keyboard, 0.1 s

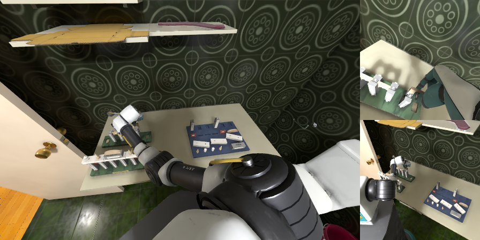R -300 591 537, -17 98 1, -8 -2 100, 0, tips 15 38 124, 16 56 125, 7 45 63, -10 42 56, -22 42 51. Base. Head -38 46. Camera 764, 0 72 69, 100 0 0

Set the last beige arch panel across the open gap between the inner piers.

> a6 f5
